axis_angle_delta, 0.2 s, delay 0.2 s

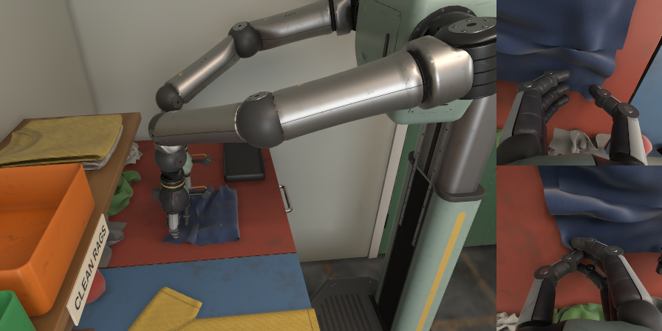R 625 -133 825, 0 0 -100, 6 100 0, 0, tips 0 -2 142, 23 -2 143, 0 13 148, -23 -3 143. L 633 29 825, 7 -3 -100, 3 100 -3, 30, tips 0 24 145, 23 -23 147, 0 -23 147, -23 -23 146. Base. Camera 477 799 1511, -5 -84 -54, -100 8 -3

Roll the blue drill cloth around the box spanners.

right position: 0.0 0.0 0.0; thumb: 0.0 1.1 -0.6; index: 0.0 0.0 0.0; middle: 0.0 -1.4 -0.5; ring: 0.0 0.0 0.0
left position: 0.0 0.0 -0.4; gripper: 3.0; thumb: 0.0 0.0 0.0; index: 0.0 0.0 0.0; middle: 0.0 0.0 0.0; ring: 0.0 0.0 0.0
base: 0.0 0.0 0.0
